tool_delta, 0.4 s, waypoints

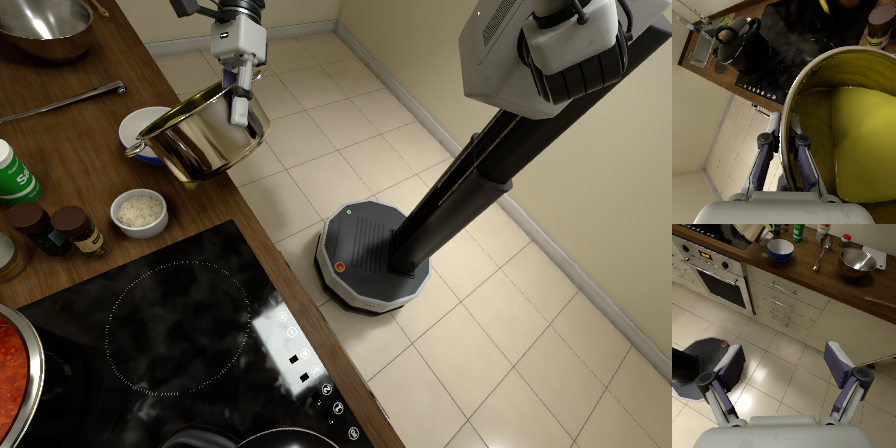R 71 349 1116, -43 57 -70, -89 -12 45, 96. L -70 374 406, 6 62 -78, -72 57 39, 8. Camera 626, 21 83 51, 97 -25 0

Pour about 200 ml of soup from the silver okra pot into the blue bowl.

R501499500500500500500 L498509479505501507492
